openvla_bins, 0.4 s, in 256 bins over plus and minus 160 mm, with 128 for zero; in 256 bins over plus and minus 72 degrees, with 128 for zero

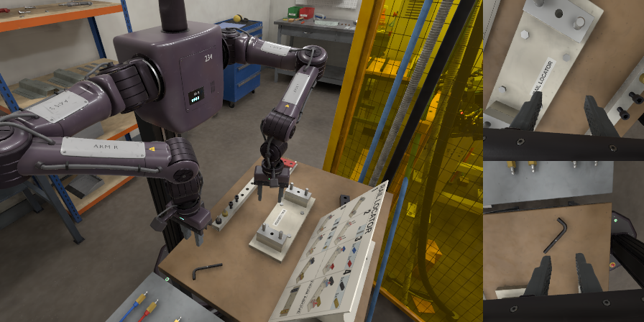R -132 212 732, 1 79 62, -85 -32 42, 32. L 98 127 917, 1 79 61, -99 -8 11, 56. Base. Camera 772, 0 -79 -61

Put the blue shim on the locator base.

128 128 128 128 128 128 74 146 95 190 128 97 104 131 128 128 128
